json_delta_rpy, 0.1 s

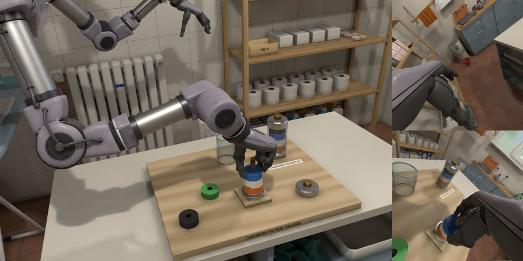R 505 -354 111, 0 0 -100, 97 26 0, 42, tips 16 16 125, 23 74 126, 5 73 126, -12 43 56, -28 40 51. L 592 425 295, 0 0 -100, -100 0 0, 96, tips 15 12 123, 26 -105 124, 5 -106 125, -16 -106 122, -40 -102 103. Base. Camera 212 -986 593, 21 86 -47, 96 -28 -8

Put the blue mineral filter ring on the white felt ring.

{"right": {"grip": 0.45, "thumb": {"thumb_x": -0.4, "thumb_y": -1.8, "thumb_z": -0.2}, "index": {"index_x": 0.1, "index_y": 1.2, "index_z": 0.2}, "middle": {"middle_x": 0.0, "middle_y": 1.0, "middle_z": 0.3}}}
